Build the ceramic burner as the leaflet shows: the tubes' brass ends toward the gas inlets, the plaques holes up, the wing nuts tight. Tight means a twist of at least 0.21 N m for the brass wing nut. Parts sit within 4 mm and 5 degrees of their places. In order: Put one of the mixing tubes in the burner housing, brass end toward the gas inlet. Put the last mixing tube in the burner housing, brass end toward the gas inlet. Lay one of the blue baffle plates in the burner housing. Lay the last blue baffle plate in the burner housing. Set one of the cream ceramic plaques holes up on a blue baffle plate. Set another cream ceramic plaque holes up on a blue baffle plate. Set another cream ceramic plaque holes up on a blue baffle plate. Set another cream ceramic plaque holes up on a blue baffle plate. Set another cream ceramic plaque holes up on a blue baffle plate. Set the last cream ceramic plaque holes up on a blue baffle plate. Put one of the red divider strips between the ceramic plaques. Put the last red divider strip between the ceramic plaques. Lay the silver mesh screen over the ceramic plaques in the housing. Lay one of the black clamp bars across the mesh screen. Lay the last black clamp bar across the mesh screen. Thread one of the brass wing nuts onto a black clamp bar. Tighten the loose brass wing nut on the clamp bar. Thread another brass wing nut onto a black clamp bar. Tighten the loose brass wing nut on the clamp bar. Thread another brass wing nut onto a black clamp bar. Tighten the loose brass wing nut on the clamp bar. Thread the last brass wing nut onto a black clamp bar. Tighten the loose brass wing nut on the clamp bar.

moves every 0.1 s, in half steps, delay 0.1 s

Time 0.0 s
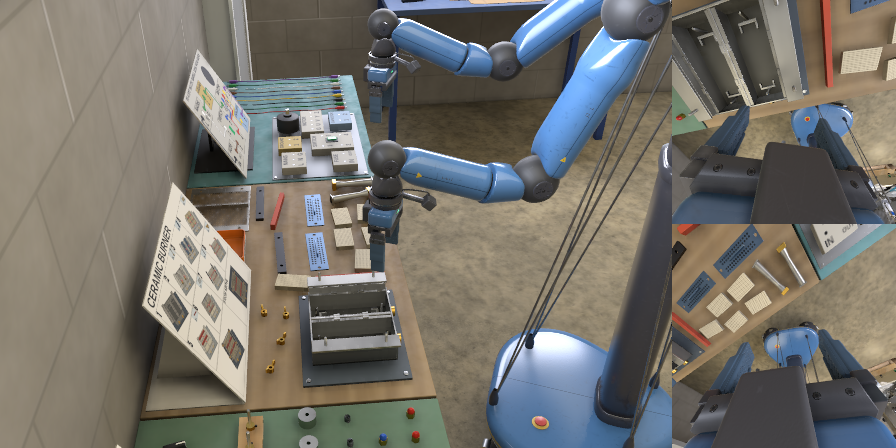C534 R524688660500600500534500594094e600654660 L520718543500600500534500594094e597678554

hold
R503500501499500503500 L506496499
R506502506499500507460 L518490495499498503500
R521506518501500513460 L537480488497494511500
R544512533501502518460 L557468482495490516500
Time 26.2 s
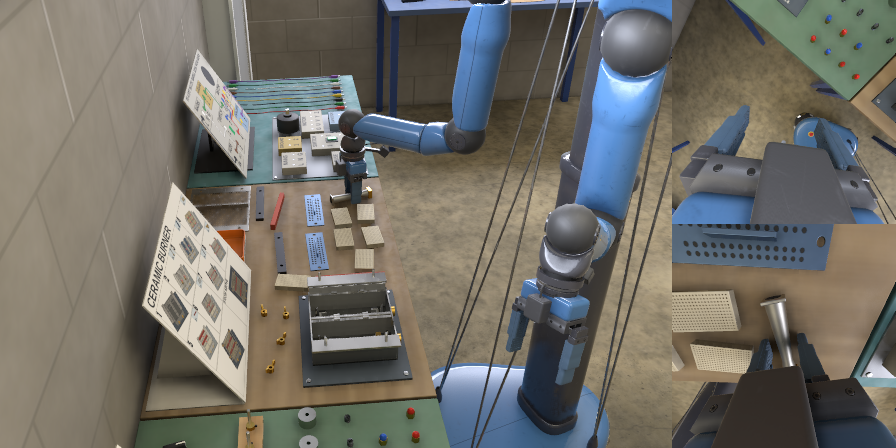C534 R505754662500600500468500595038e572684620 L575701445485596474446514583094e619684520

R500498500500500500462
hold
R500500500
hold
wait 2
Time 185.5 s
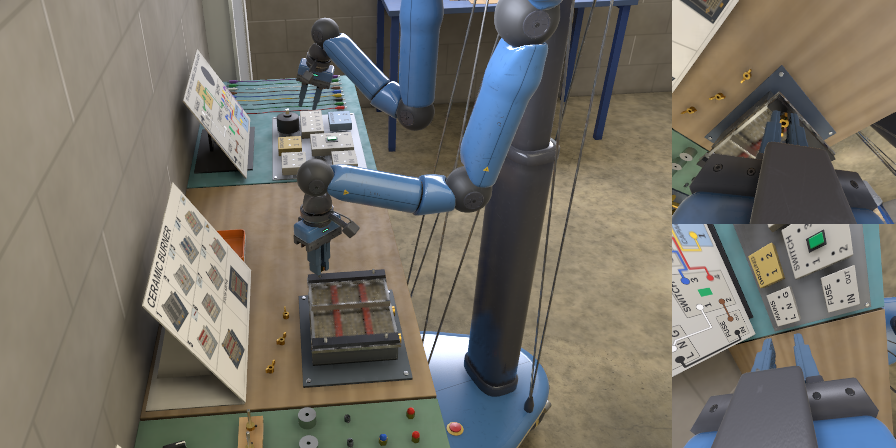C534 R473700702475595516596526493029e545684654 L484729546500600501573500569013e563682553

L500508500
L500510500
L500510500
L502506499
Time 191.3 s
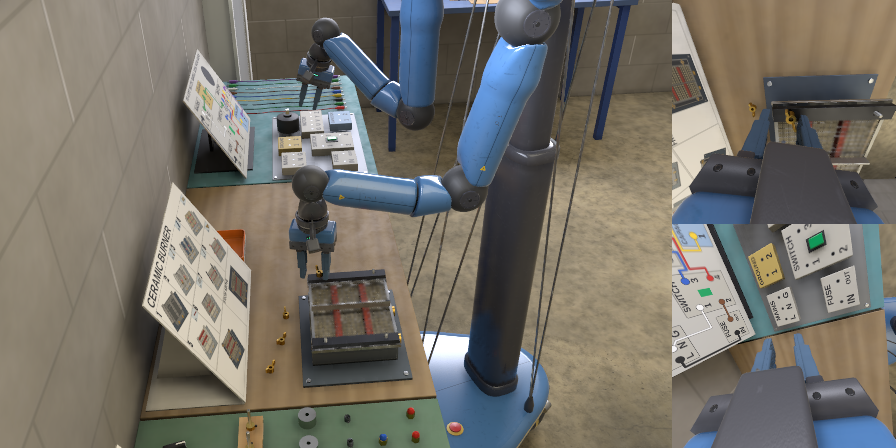C534 R473700702475595516596526493029e545684654 L481732544500600501599500488040e561682553

L468500488500488500500
L467500507500488500500
L474498524498488501500
L486498537498488501500
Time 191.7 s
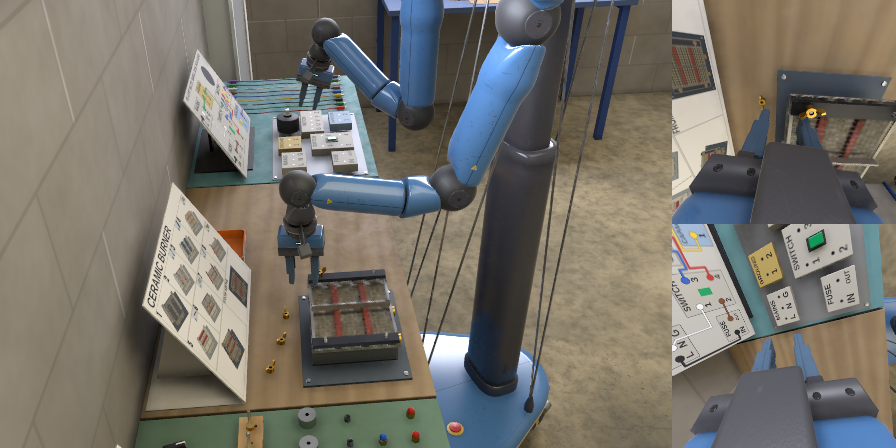C534 R473700701475595516596526493029e545684654 L475732542500600501600500497040e554680551

L498500545500488500500
L505500545500486500500
L519498533500486500500
L529498516503488501500
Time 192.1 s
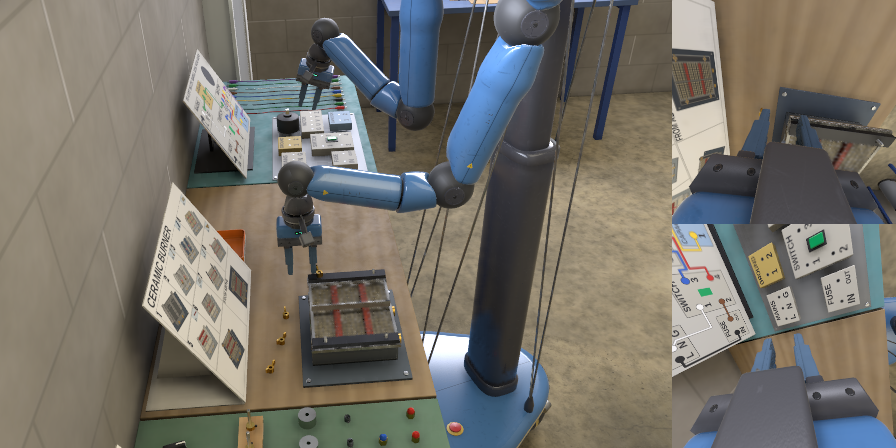C534 R473700702475595516596526493029e545684654 L475732551500600500600500507040e554680553

L533500498503488501500
L534502479500488500500
L526502460499488498500
L515500446499488498500
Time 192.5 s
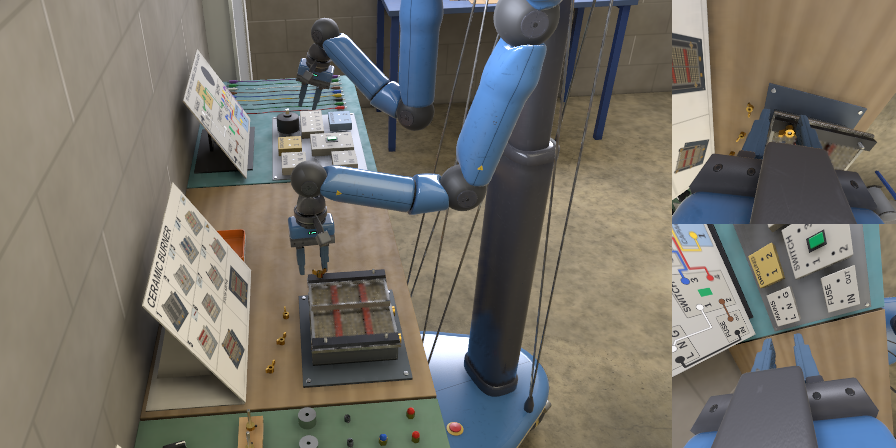C534 R473700702475595516596526493029e545684654 L482732548500600500598500517040e561682553

L500500447500488500500
L487500459500488500500
L474500478500488500500
L467500493500488500500
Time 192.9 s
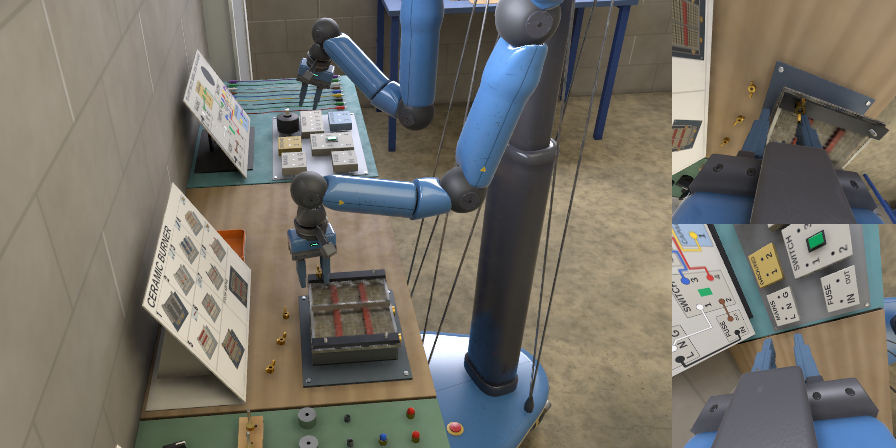C534 R473700702475595516596527493029e545684654 L481732539500600501597500526040e560682551

L468498516498486501500
L475498532498488501500
L483500539500488500500
L489500543500488500500
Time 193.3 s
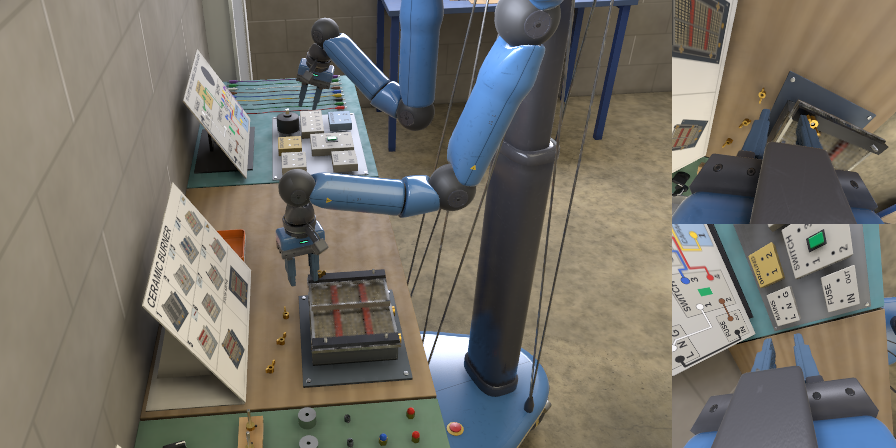C534 R473700701475595516596526493029e545684654 L474732544500600500593500536040e553680552

L507500537500488500500
L524498526501486502500
L533500507503488501500
L538500490502488499500
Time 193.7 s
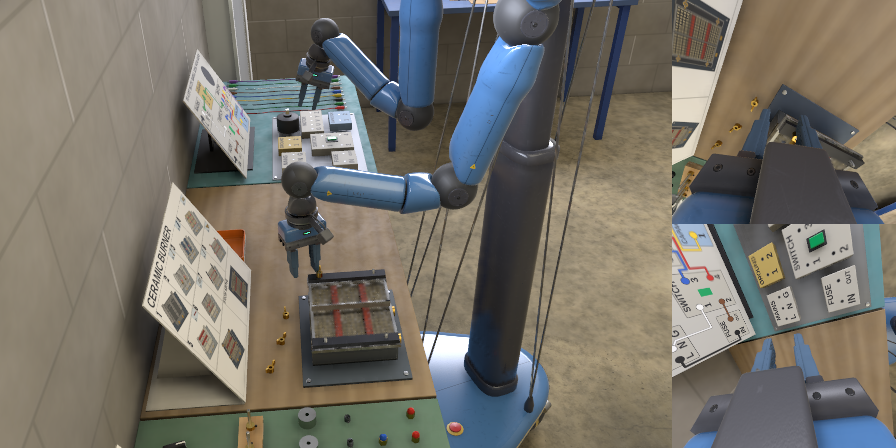C534 R473700702475595516596526493029e545684654 L476732550499600500590501544039e556681553

L536500475500488500500
L532502471500488500500
L522502486499492498500
L507500508
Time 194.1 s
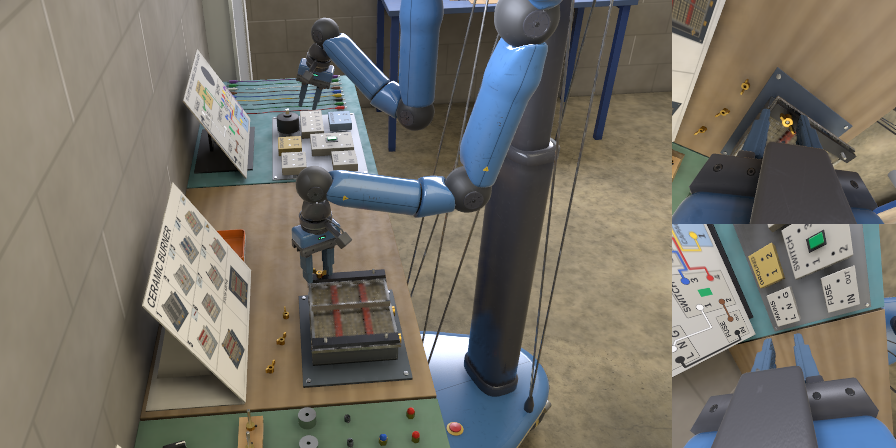C534 R473700702475595516596526493029e545684654 L484732545500600501586500552040e563682553

L500500512
hold
L500500500
hold
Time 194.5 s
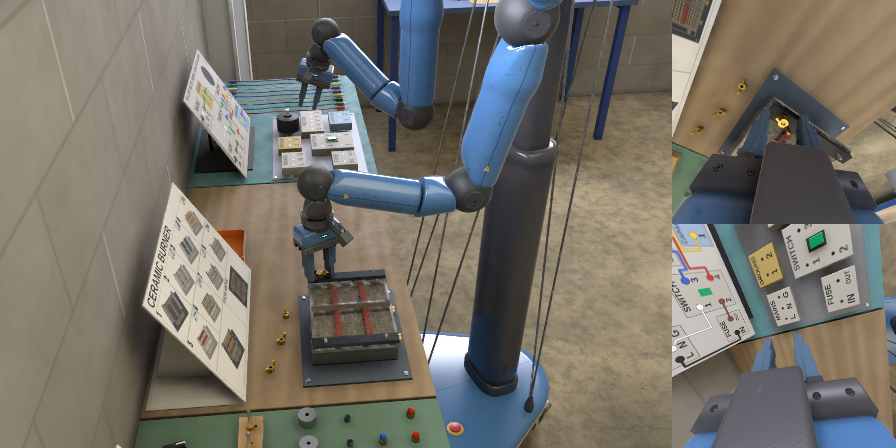C534 R473700702475595516596526493029e545684654 L484732547500600500585500552040e563683553

hold
L500500500500500500460
L500500500
hold
hold
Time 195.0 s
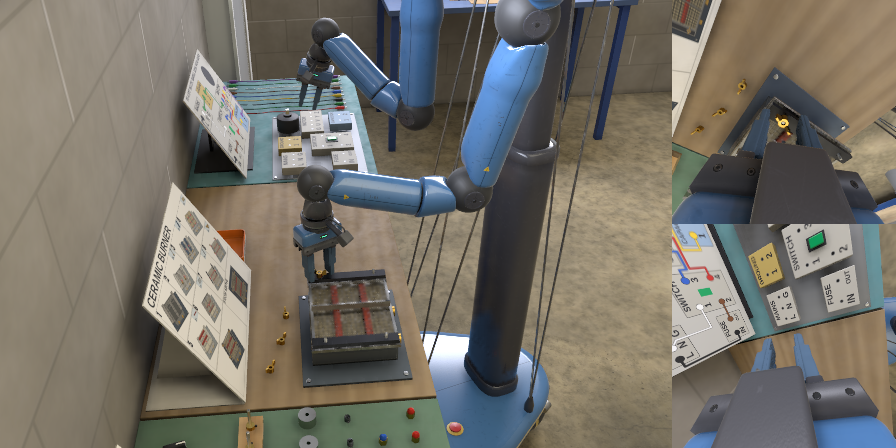C534 R473700702475595516596526493029e545684654 L484732546500600500585500552039e563683553

hold
hold
hold
hold
L502500499500508500500
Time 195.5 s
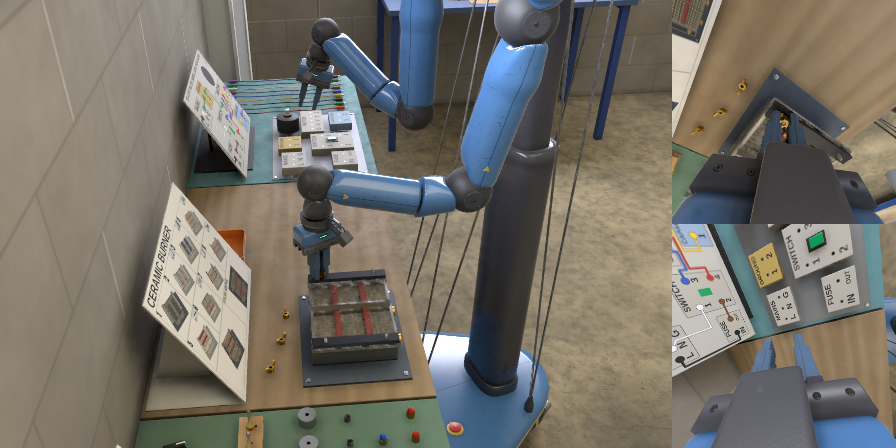C534 R473700702475595516596526493029e545684654 L484732547500600500585500552012e563683553

L502500499500524500500
L502500499500540500500
L502500499500556500500
L502500499500564500500
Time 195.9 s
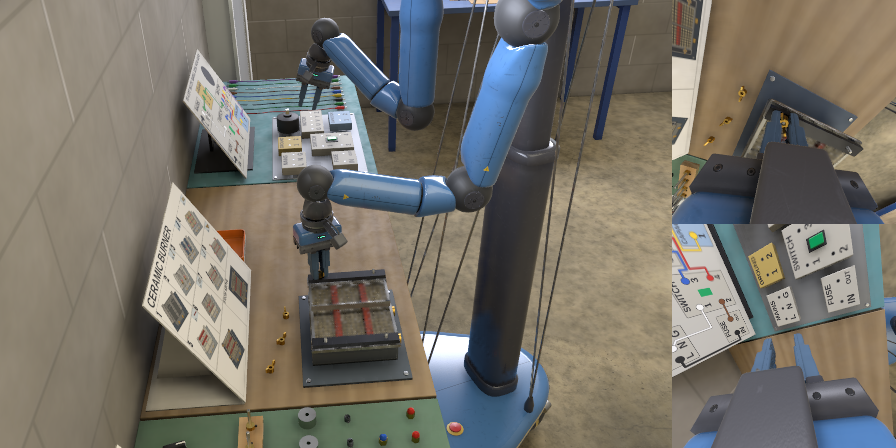C534 R473700702475595516596526493029e545684654 L484732547500600500595500532012e563683553

L502500499500566500500
L502500499500566500500
L502500499500566500500
L502500499500556500500
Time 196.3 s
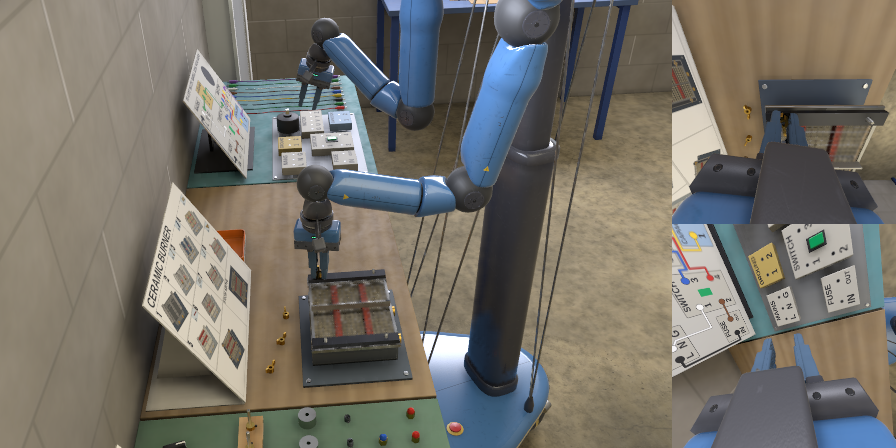C534 R473700702475595516596526493029e545684654 L484732547500600500599500483012e563683553

L500500500500540500500
L500500500500482500500
hold
hold
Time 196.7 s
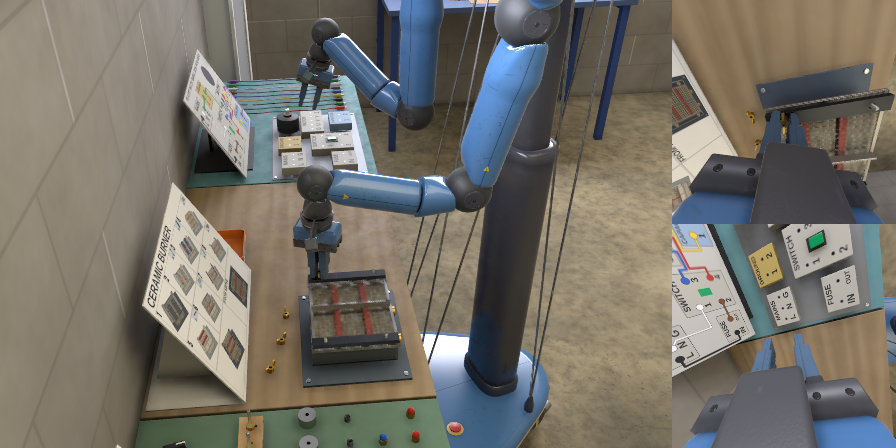C534 R473700702475595516596526493029e545684654 L484732547500600500597500475013e563682553

hold
hold
L502500499500498500514
hold
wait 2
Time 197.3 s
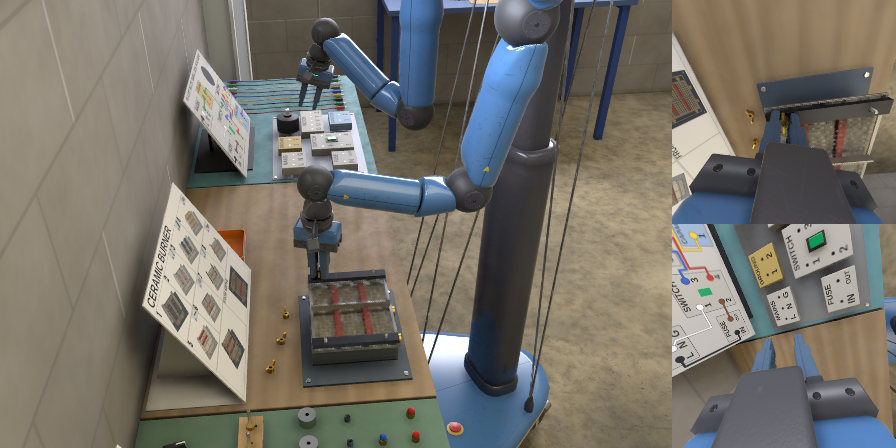C534 R473700702475595516596526493029e545684654 L484733546500600500597500476021e563683553

hold
hold
L498486501
L497472499
L487454493500496500503
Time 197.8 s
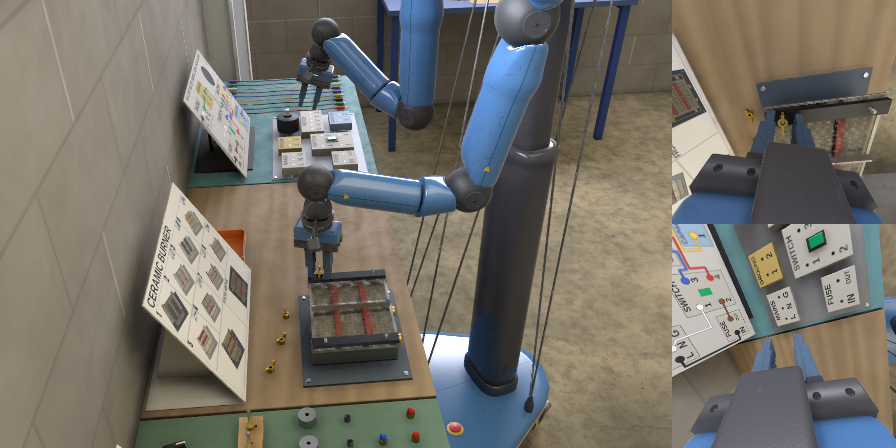C534 R473700702475595516596526493029e545684654 L484730546500600500597500476026e563682553

L470444487500488500500
L440464474500478500500
L418498463500468500500
L429542467500464500500
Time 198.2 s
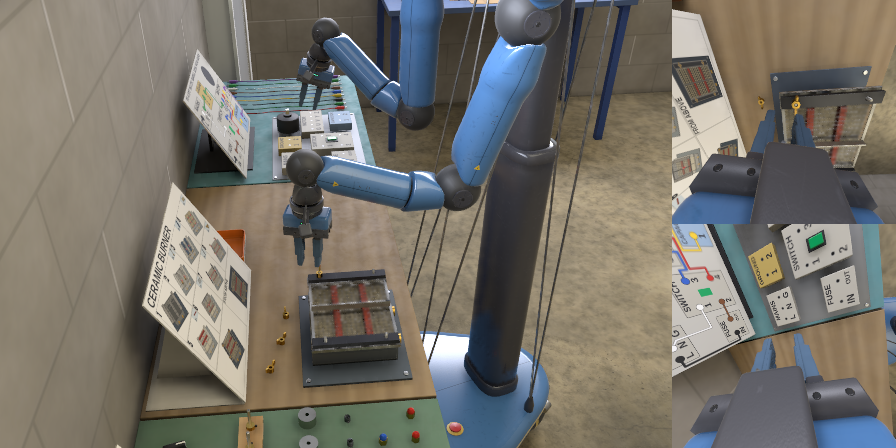C534 R473700702475595516596527493029e545684654 L477722543500600500599500485029e554680552

L451578477500466500500
L475588489500468500500
L491578496498472501500
L499556498499482503500
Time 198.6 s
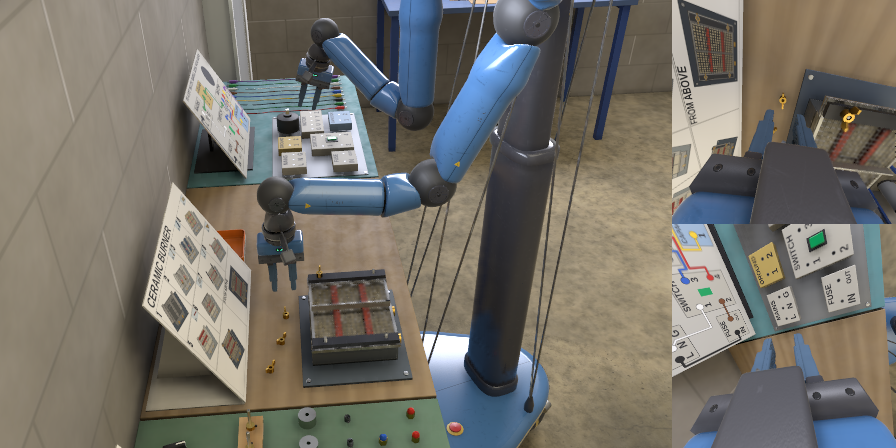C534 R473700702475595516596526493029e545684654 L465736538501600501599499512029e544676549

L500536500499490503500
L502518499
hold
hold
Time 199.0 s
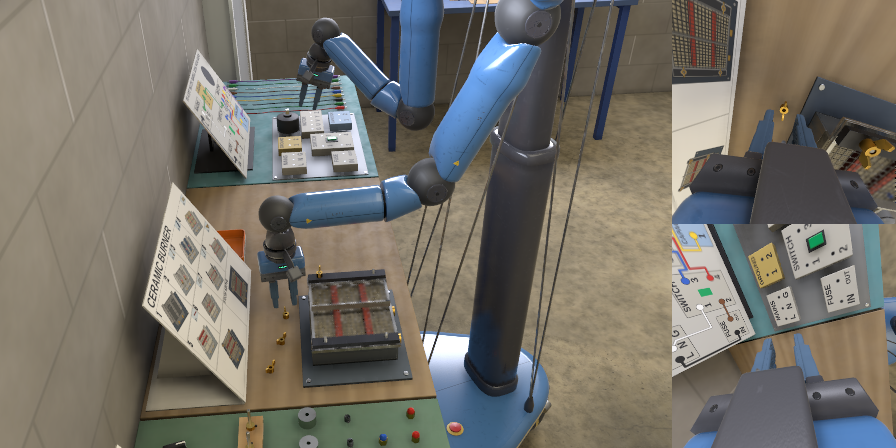C534 R473700702475595516596526493029e545684654 L465745538500600500598500521029e543676549

hold
L501500502
hold
hold
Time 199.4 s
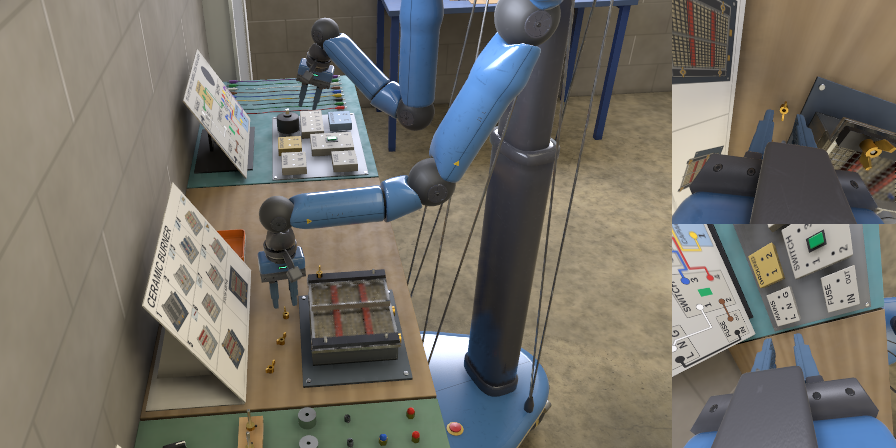C534 R473700702475595516596526493029e545684654 L465745538500600500598500521029e543676549

hold
L500512500
L500524500
L500532500
L502536499500498500500
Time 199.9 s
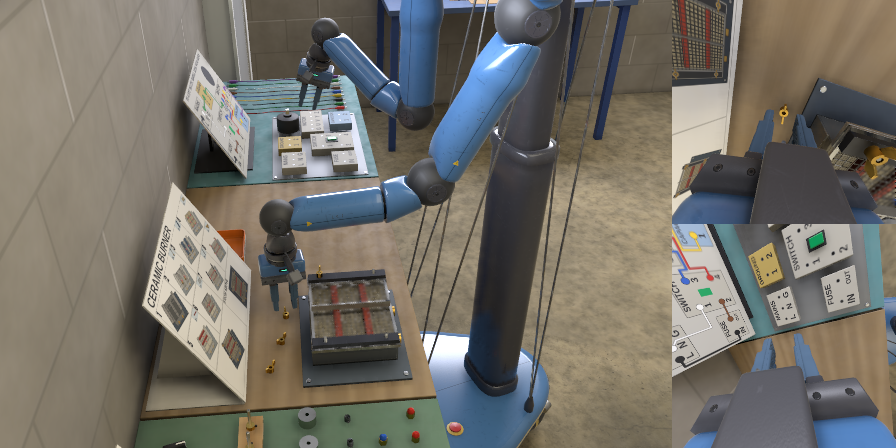C534 R473700702475595516596526493029e545684654 L465748538500600500598500521029e543675549

L502528499
L500516500500500500500
L498508501
hold
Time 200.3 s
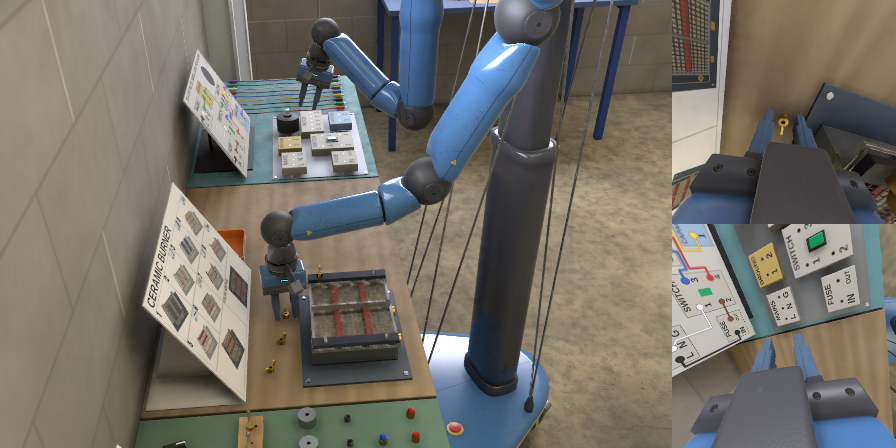C534 R473700702475595516596526493029e545684654 L465754538500600500598500522029e541675549

hold
hold
L502500499500500500471
hold
L500498500
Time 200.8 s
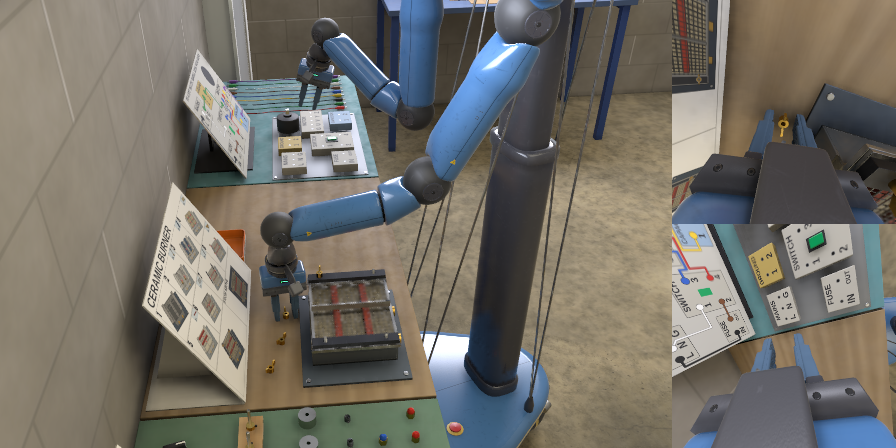C534 R473700702475595516596526493029e545684654 L465755538500600500598500522029e541675549

hold
hold
hold
L500492500
L500480500
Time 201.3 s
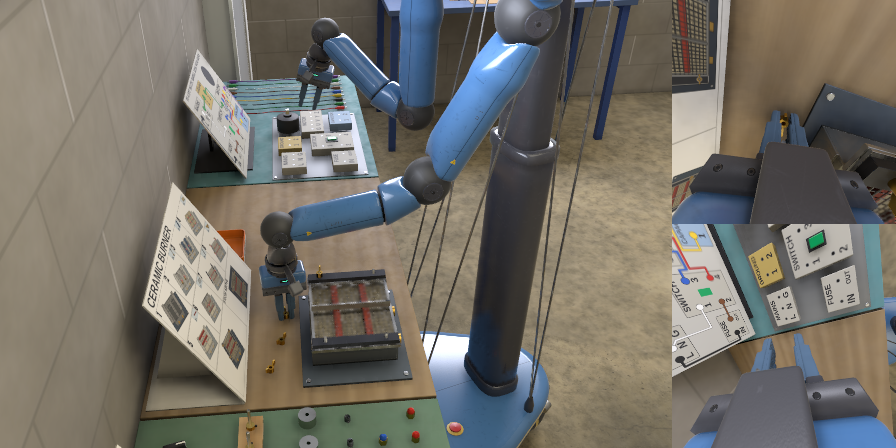C534 R473700702475595516596526493029e545684654 L465754538500600500598500522013e541675549

L503458501500498500500
L503430501500492500500
L511410503500486500500
L522396506502480499500
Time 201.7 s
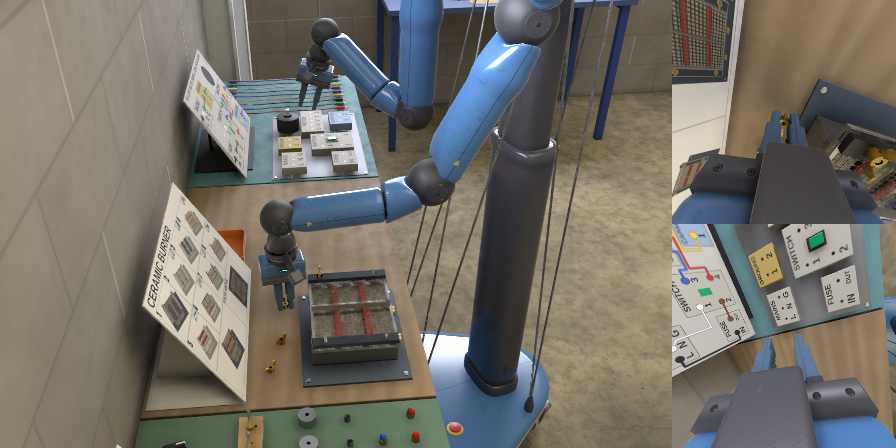C534 R473700702475595516596526493029e545684654 L465745538500600500597500524013e544676549

L543400511501476497500
L569418517499474498500
L593442524499474498500
L607464527501474497500
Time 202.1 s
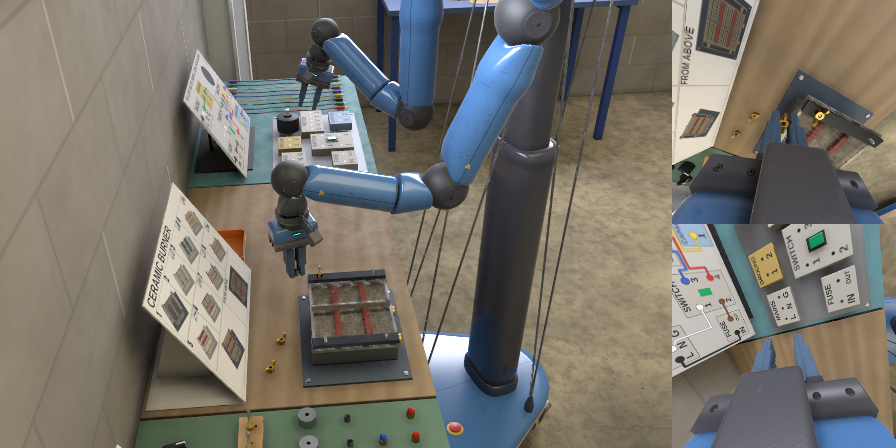C534 R473700702475595516596526493029e545684654 L474724540499600500591501540013e553680551

L613482526502474499500
L616492527502474499500
L609504524501476497500
L596518520501478497500
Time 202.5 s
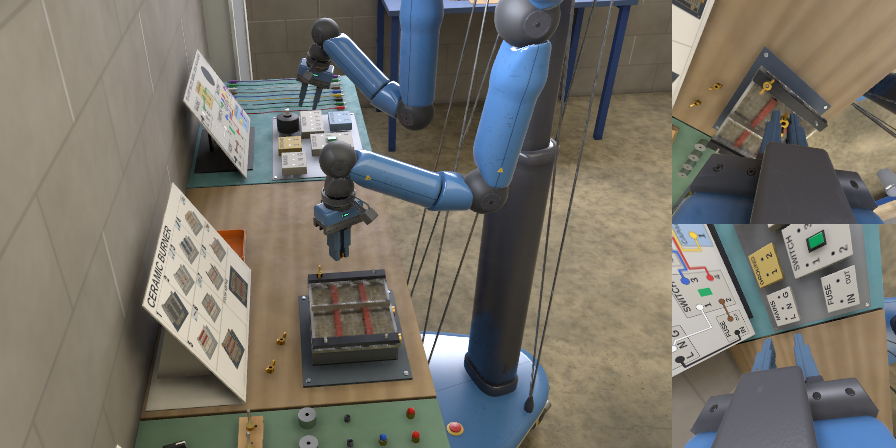C534 R473700702475595516596526493029e545684654 L498718546499600500582501558013e575684554

L570524514501482497500
L535524506500490500500
L513520502500496500500
L503512501
